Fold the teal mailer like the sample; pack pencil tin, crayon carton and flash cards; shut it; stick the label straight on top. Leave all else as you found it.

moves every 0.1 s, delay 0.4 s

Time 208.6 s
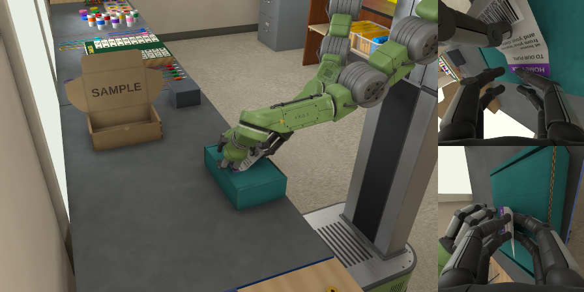C533 R528665501428568486564573525000t518494646i518508646m482507647r482494645e602615581 L507667495473577559498560420016t518514645i518482647m482482646r482519646e595602484

Rt500498500i500501500m500501500r500499500 Lt500509503
Rt500498500i500502500m500502500r500498500 Lt500509503
Rt500497500i500503500m500503500r500497500 Lt500510504
Rt500494500i500507500m500507500r500493500 Lt500511504
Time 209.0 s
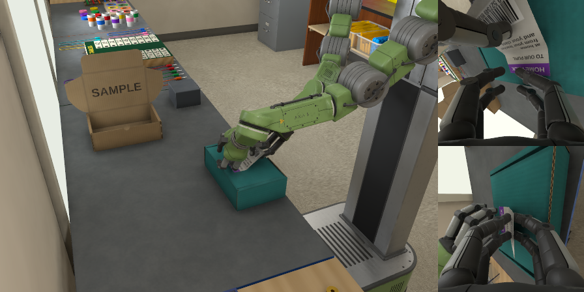C533 R528665501428568486564573525000t518494646i518508646m482508647r482494645e602615581 L507667495473577558499560420016t518514645i518482647m482482646r482519646e595602484

Rt500488501i500514500m500512500r500487501
Rt500487500i500517499m500512499r500487501 Lt500512503
Rt500491500i500515499
Rt500495500i500511499r500495501 Lt500513503
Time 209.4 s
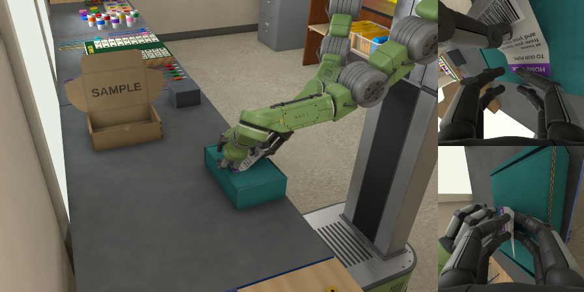C533 R528665501428568486564573525002t518492646i518510646m482510647r482492645e602615581 L507667495473577559499560420017t518515645i518482647m482482646r482519646e595602484

Rm500502500
Lt500514504
Ri500501500
Ri500499500 Lt500514504
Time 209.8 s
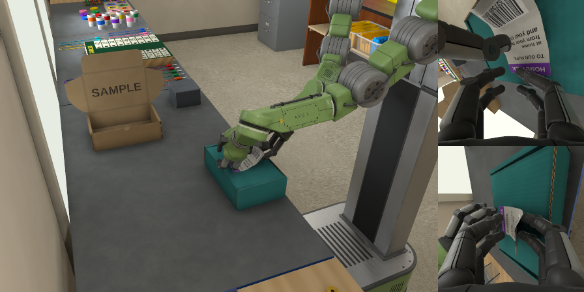C533 R528665500428568486563573525030t518479646i518525646m482521646r482479646e602615581 L507667495473577559499561420017t518515646i518482647m482482646r482519646e595602484

R505499502501500498500i500498500
R510499504502500495500i500497501 Lt500515504
R513499507504500494500i500498501
R513498506504501493500i500496501
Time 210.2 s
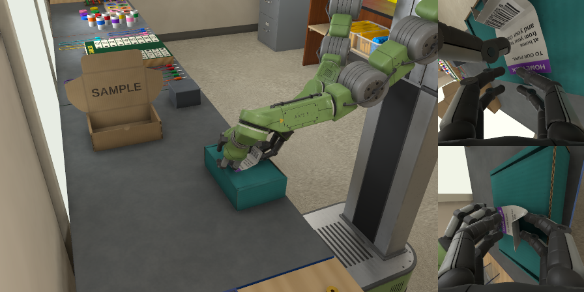C533 R528665501428568486563573525036t518477646i518530646m482523646r482477647e602615581 L507667495473576559499561420018t519516646i518482647m482482646r482519646e595602484

R512498505503501492500i500496500 Lt500516504
R511498505503500491500
R511498504504500491500 Lt500516503
R510496507504500492500
